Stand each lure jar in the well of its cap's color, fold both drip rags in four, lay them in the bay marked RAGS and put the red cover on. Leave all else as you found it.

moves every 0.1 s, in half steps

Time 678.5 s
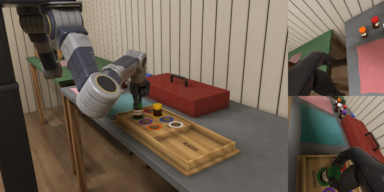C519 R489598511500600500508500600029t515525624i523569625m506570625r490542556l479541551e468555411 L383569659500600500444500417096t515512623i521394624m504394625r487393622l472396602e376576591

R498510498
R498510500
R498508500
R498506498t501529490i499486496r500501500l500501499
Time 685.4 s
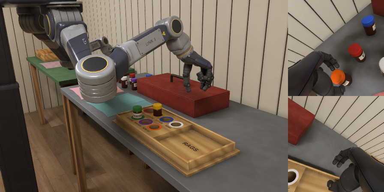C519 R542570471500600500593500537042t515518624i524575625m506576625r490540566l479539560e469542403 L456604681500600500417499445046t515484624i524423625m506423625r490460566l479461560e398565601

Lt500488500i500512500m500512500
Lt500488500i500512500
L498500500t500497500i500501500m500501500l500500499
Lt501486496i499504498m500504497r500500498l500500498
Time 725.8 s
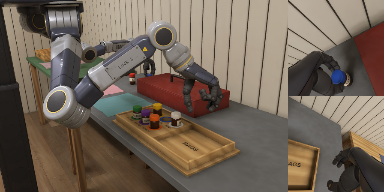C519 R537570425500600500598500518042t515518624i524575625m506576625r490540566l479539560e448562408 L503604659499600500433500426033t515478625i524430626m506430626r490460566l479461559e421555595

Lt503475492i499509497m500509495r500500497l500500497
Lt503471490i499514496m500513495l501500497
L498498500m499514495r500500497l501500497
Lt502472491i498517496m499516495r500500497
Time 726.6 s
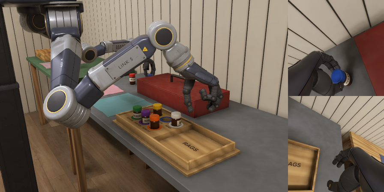C519 R537570425500600500598500518042t515518624i524576625m506576625r490540566l479539560e448562408 L503604659499600500433499426029t515475624i524431625m506431625r490460559l479461553e421555595

L497460493
L498434479500504498500
L500414459500506500500r499499498l500499499
L503414435498510500500e499506496
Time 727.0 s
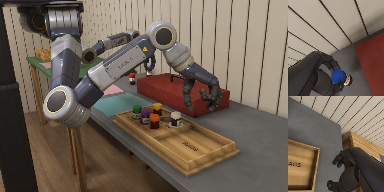C519 R537570425500600500598500518042t515518624i524576625m506576625r490540566l479539560e448562408 L504589653500600501430500428029t515475624i524431626m506431625r490459557l479460552e420557595

L506428418498512500500
L507450404500516502500r500498499l500499499
L509470394500520502500
L510486390498520500500
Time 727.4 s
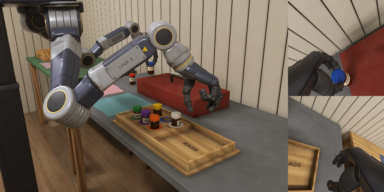C519 R537570425500600500598500518042t515518624i524576625m506576625r490540566l479539560e448562408 L506579631500600501422500438029t515475624i524431626m506431625r490457556l478458551e420561590

L508496389498518500500
L509500387498518502500
L509500387500518502500
L508498389500518500500
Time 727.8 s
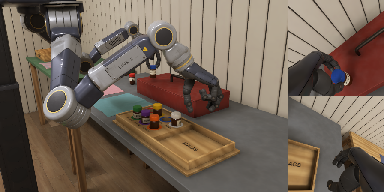C519 R537570425500600500598500518042t515518624i524576625m506576625r490540566l479539560e448562408 L508579606500600501414500449029t515475624i524431626m506431625r490457556l478458551e419567583

L508498391498518500500
L510498390498520500500
L508500389500520500500
L508498391500518500500
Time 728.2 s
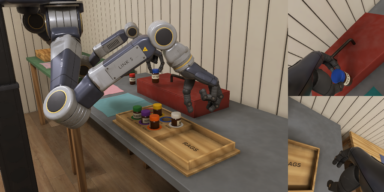C519 R537570425500600500598500518042t515518624i524576625m506576625r490540566l479539560e448562408 L511579581500600501408500462029t515475624i524431626m506431625r490457556l478458551e420570576

L508498391498518500500e515500478
L508500389498518500500e517498479
L510498390498518500500
L510498390500518500500
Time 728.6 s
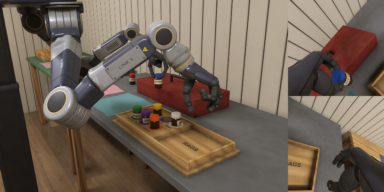C519 R537570425500600500598500518042t515518624i524576625m506576625r490540566l479539560e448562408 L513579557500600500403500475029t515475624i524431626m506431625r490457556l478458551e423570570

L508498391500518500500
L508498391498518500500
L508500391498518500500
L508500389500518498500
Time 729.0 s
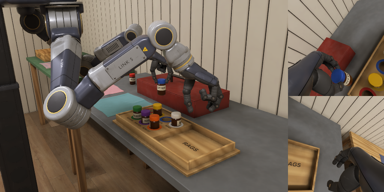C519 R537570425500600500598500518042t515518624i524576625m506576625r490540566l479539560e448562408 L516580532500600500401500489029t515475624i524431626m506431625r490457556l478458551e428567563

L508500391500518498500
L508502391498520500500
L507510395498522500500
L505538415498516498500
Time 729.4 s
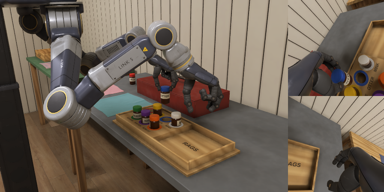C519 R537571425500600500598500518042t515518624i524575625m506576625r490540566l479539560e448562408 L518582508500600500400500504029t515475624i524431626m506431625r490457556l478458551e434563553

L504564442
L500562471500502500500
L498544491
L498522502
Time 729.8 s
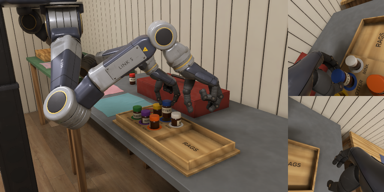C519 R537570425500600500598500518042t515518624i524576625m506576625r490540566l479539560e448562408 L519594502500600500400500506029t515475624i524431626m506431625r490457556l478458551e432565550

hold
hold
hold
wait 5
L496498501
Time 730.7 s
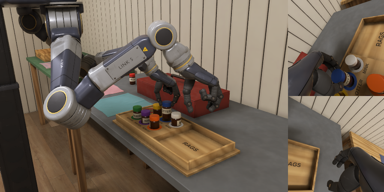C519 R537570425500600500598500518042t515518624i524576625m506576625r490540566l479539560e448562408 L519595503500600500400500506029t515475624i524431626m506431625r490457556l478458551e432565550

L495502503
L495506503
L496506501
L496508501i497516495
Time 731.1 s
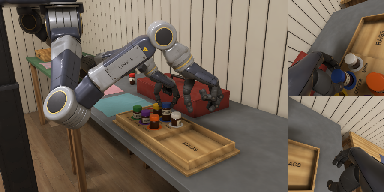C519 R537570425500600500598500518042t515518624i524576625m506576625r490540566l479539560e448562408 L518596503500600500400500506029t515475624i524431626m506431625r490457556l478458551e431566550

L498508502
L498508500
L498508500
L496508501
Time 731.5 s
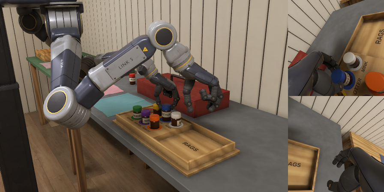C519 R537570425500600500598500518042t515518624i524576625m506576625r490540566l479539560e448562408 L518599503500600500400500506030t515475624i523431625m506431625r490457556l478458551e430567550

L496508501
L498508502
L498508500
L498508500
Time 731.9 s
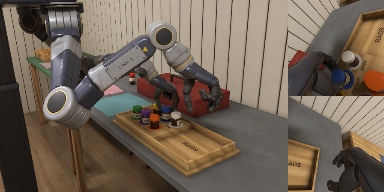C519 R537570425500600500598500518042t515518624i524576625m506576625r490540566l479539560e448562408 L518601503500600500400500506030t515475624i523431625m506431625r490457556l478458551e430567550

L498506502
L496504501
hold
Lt501485496i499508498m500507498
Lt499500500i500501500m500501500
Lt500502500i500498500m500499500
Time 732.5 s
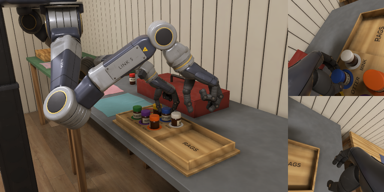C519 R537570425500600500598500518042t515518624i524575625m506576625r490540566l479539560e448562408 L518602503500600500400500506031t515476624i523430625m506431625r490457556l478458551e429568550

Lt500502500i500497500m500497500
L498500502t500503500i500496500m500496500
Lt500505500i500495500m500495500r500501502l500501501
Lt500504500i500497500r500503503l501502505
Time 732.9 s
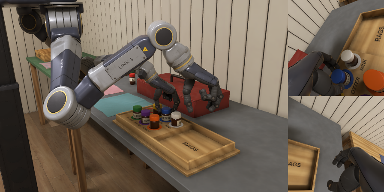C519 R537570425500600500598500518042t515518624i524575625m506576625r490540566l479539560e448562408 L518602503500600500400500506039t515480624i523426626m506426625r490457556l478458551e429568550

Lt500502500r500501505l500501504
Lm501500500r500501503l501502504
Li501500500r500499505l500501504
Lr500501505l501501504
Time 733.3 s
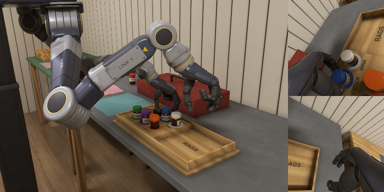C519 R537570425500600500598500518042t515518624i524576625m506576625r490540566l479539560e448562408 L518602503500600500400500506043t515482624i523425626m506425625r490459561l478461556e429568550

Lr500501505l500499503
Ll501500502
hold
hold
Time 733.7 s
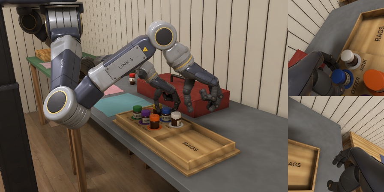C519 R537570425500600500598500518042t515518624i524575625m506576625r490540566l479539560e448562408 L518602503500600500400500506043t515482624i524425626m507425625r490460566l479461560e429568550

L498480500t500501500i500498500m500498500
L498458502
L496432511e516482511
L490418529500498500500
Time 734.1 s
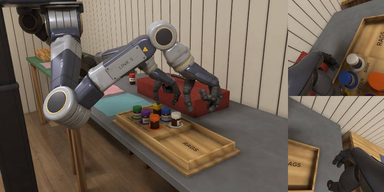C519 R537570425500600500598500518042t515518624i524576625m506576625r490540566l479539560e448562408 L518591505500600500400500505045t515483624i524423626m507423625r490460566l479461560e431566551

L482430560500492500500
L474458589500484500500
L471482604500482500500
L470494608500484502500
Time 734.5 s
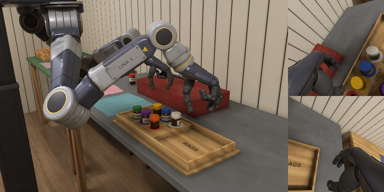C519 R537570425500600500598500518042t515518624i524576625m506576625r490540566l479539560e448562408 L513583524501600500400501494046t515483624i524423626m507423625r490460566l479461560e428568558

L470500608500484502500
L470500606500484500500
L470498606502484500500
L470498608502482500500
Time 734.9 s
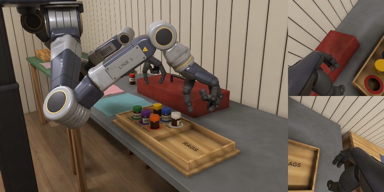C519 R537570425500600500598500518042t515518624i524576625m506576625r490540566l479539560e448562408 L507583548501600500402501482046t515483624i524423626m507423625r490460566l479461560e419573566

L470498608500482500500
L470498606500484502500
L470498606500484502500
L470498606500484500500
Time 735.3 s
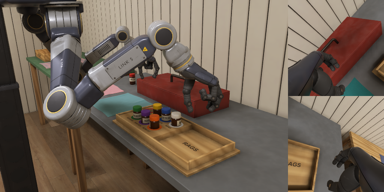C519 R537570425500600500598500518042t515518624i524576625m506576625r490540566l479539560e448562408 L501583572500600499405500469046t515483624i524423626m507423625r490460566l479461560e413576571

L470498606502484500500e478504528
L470498608502484500500
L470500608500484500500
L470500606500482500500
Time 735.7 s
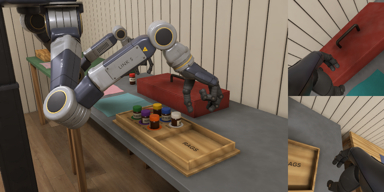C519 R537570425500600500598500518042t515518624i524576625m506576625r490540566l479539560e448562408 L494583596500600499409500457046t515483624i524423626m507423625r490460566l479461560e408577576

L470498606502482500500
L470498606502484500500
L470498606500484498500
L470500606500484498500
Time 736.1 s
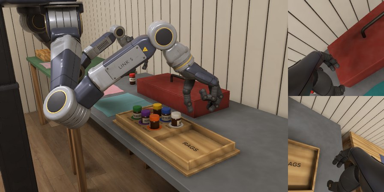C519 R537570425500600500598500518042t515518624i524575625m506576625r490540566l479539560e448562408 L488583620501600499416500446046t515483624i524423626m507423625r490460566l479461560e407575581

L470500608500482500500
L470502608500482500500
L470504606502484500500
L470506606502484500500
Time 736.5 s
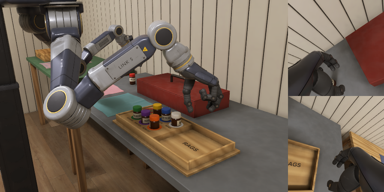C519 R537570425500600500598500518042t515518624i524576625m506576625r490540566l479539560e448562408 L482584644500600499423500436046t515483624i524423626m507423625r490460566l479461560e407571588

L470506606502484498500
L471510604500484498500
L473528592500486500500
L478546577502486500500
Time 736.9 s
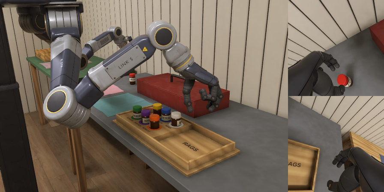C519 R537570425500600500598500518042t515518624i524576625m506576625r490540566l479539560e448562408 L477589665500600499431499428046t515483624i524423626m507423625r490460566l479461560e407566596

L487548546
L493540517
L498522502
hold
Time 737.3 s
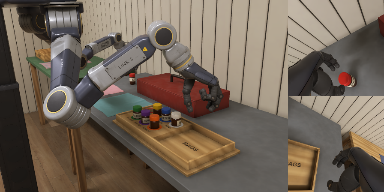C519 R537570425500600500598500518042t515518624i524576625m506576625r490540566l479539560e448562408 L476596670500600500433500426046t515483624i524423626m507423625r490460566l479461560e406565597

L498500498
hold
hold
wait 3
L498500498
